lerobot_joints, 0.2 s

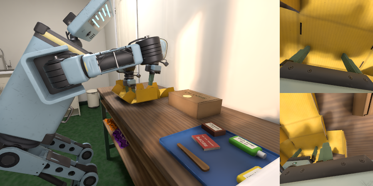R joints 137 21 -95 80 111 -90 58, 551 -75 118, -12 10 -99, 2 -99 -10, 0. L joints 125 26 -94 108 89 -86 83, 466 71 15, 1 0 -100, 1 -100 0, 105. Torso joints 305. Base. Camera 111 -840 297, 41 87 -26, 90 -43 -3
{"right_j1.pos": 136.6, "right_j2.pos": 21.1, "right_j3.pos": -95.4, "right_j4.pos": 80.5, "right_j5.pos": 111.2, "right_j6.pos": -90.0, "right_j7.pos": 57.6, "right_grip.pos": 0, "left_j1.pos": 124.6, "left_j2.pos": 25.8, "left_j3.pos": -94.1, "left_j4.pos": 107.9, "left_j5.pos": 89.2, "left_j6.pos": -86.3, "left_j7.pos": 82.7, "left_grip.pos": 95, "t1.pos": 305.4, "forward.pos": 0.0, "left.pos": 0.0, "turn_left.pos": 0.0}

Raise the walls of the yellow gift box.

{"right_j1.pos": 135.9, "right_j2.pos": 15.5, "right_j3.pos": -96.7, "right_j4.pos": 66.7, "right_j5.pos": 108.0, "right_j6.pos": -89.0, "right_j7.pos": 49.7, "right_grip.pos": 0, "left_j1.pos": 124.0, "left_j2.pos": 24.9, "left_j3.pos": -95.4, "left_j4.pos": 107.1, "left_j5.pos": 88.2, "left_j6.pos": -86.5, "left_j7.pos": 82.8, "left_grip.pos": 96, "t1.pos": 304.5, "forward.pos": -0.1, "left.pos": -0.1, "turn_left.pos": 0.0}
